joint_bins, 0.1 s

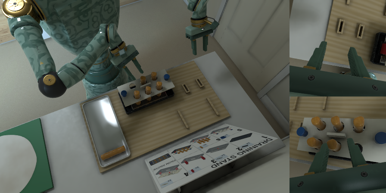R joints 84 20 -93 125 75 -120 -34, 452 -19 169, 66 7 -75, -1 -100 -10, 38. L joints 57 49 -40 105 92 -105 -128, 562 278 181, 42 -15 -89, -33 -94 1, 44. Torso joints 319. Base. Camera 843 -305 912, -34 28 -89, 68 73 -3

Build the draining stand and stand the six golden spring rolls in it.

126 141 136 129 131 140 127 89 128 128 128 128 128 128 128 103 128 128 128 128
